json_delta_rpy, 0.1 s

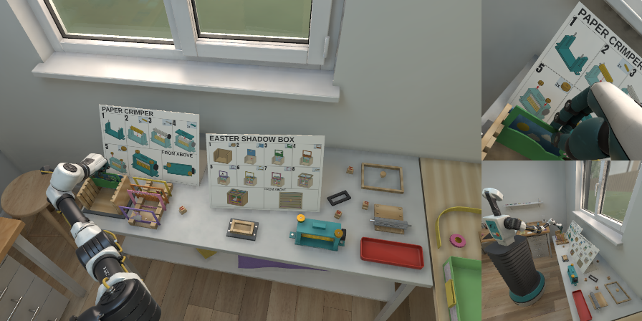R 695 -356 154, 13 -15 -98, 55 -81 20, 0, tips 14 42 124, 23 54 126, 6 54 125, -10 44 56, -22 42 51. Base. Camera -317 -238 1202, 50 -39 -78, -68 -73 -7

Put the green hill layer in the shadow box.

{"arm": {"position": {"x": 0.1, "y": 0.2, "z": -7.8}, "rotation": {"roll": -0.8, "pitch": -1.0, "yaw": 0.0}}}
